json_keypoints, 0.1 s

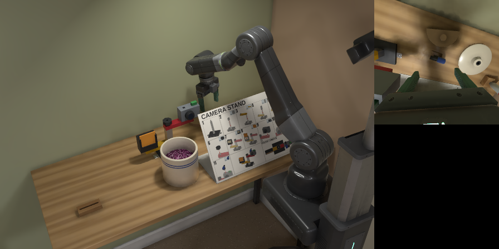R 615 142 159, -6 -5 -100, 42 -91 2, 90. Base. Camera -786 801 1191, 75 -29 -60, -39 -92 -5
{"arm": {"points": [621.4, 148.4, 279.1, 591.6, 192.2, 158.2, 638.0, 92.3, 160.7]}, "base": [0.0, 0.0, 0.000]}

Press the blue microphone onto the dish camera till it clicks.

{"arm": {"points": [635.9, 143.2, 257.7, 606.2, 191.8, 138.5, 637.3, 86.1, 138.6]}, "base": [0.1, -0.1, 0.000]}
